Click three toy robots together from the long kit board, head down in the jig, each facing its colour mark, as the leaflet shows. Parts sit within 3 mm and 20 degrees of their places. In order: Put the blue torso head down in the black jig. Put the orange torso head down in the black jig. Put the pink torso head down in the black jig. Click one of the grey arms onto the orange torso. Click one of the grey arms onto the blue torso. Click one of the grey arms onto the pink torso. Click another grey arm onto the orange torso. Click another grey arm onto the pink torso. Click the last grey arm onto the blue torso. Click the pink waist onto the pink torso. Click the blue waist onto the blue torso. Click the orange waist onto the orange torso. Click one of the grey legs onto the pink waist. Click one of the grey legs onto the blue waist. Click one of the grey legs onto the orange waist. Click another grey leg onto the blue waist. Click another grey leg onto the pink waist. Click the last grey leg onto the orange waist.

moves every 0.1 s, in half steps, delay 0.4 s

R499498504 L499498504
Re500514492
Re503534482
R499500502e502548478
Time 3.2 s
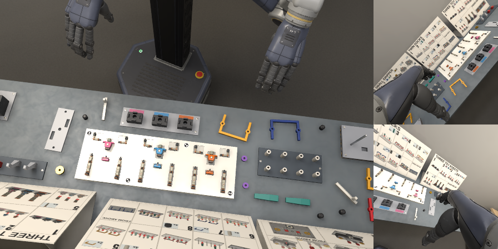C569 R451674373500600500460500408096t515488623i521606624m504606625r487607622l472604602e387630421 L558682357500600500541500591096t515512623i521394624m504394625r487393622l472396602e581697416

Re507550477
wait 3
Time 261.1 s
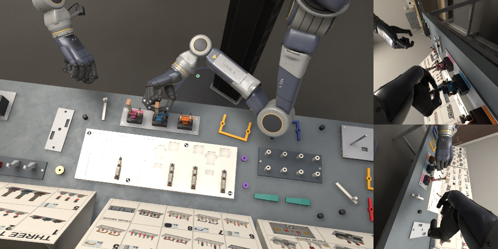C569 R425723368473581448587497450019t516523607i517571608m506544574r490540566l479539560e435687478 L484732346490539408599505491000t518465606i519446608m506456567r490458559l478460554e572720339

L504500501t500506501i499491500m500500502r500500502l500500502
L503500503t500502500m500501503r500500503
L503496505m500500505r500499503
L505490512i500499499m500500505r500500502l500500502
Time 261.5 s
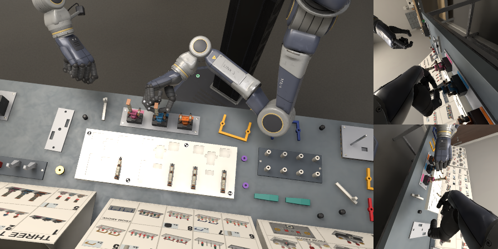C569 R425723368473581448587497450019t516523607i517571608m506544574r490540566l479539560e435687478 L484733346490539408599505491001t518467606i519445608m506456567r490458559l478460554e573720339

L505484520r500500502
L506476529m500500502
L507470535m500500501r500500502l501500501
L506470537505506504500l501500501
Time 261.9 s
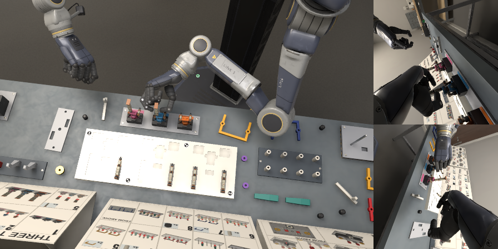C569 R425723368473581448587497450019t516523607i517571608m506544574r490540566l479539560e435687478 L484733347490539408599505491008t518470607i518436608m506457571r490458562l478460556e572720339

L505470535515512506500r500501501e497496497
L507464527524516505500r500501501l500501501
L507458519529516500500
L509458505533514495500r500501501
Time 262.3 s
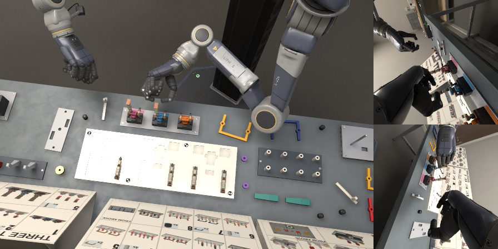C569 R425723368473581448587497450019t516523607i517571608m506544574r490540566l479539560e435687478 L485727353489539409599505490007t518469606i518437607m506457574r490458564l478460558e569722342

L510462486536510491500l501500501
L512468466535506487500l501500501
L515474448535504485500
L519480435535502487500
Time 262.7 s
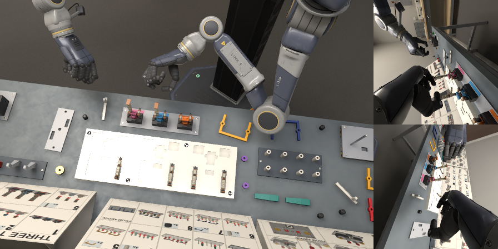C569 R425723368473581448587497450019t516523607i517571608m506544574r490540566l479539560e435687478 L485720359479555420598509481007t518469606i518437607m506457574r490459565l478461559e569721342

L521488427535500487500
L523498427537500488500
L525504434538498492500
L526512445539496495500
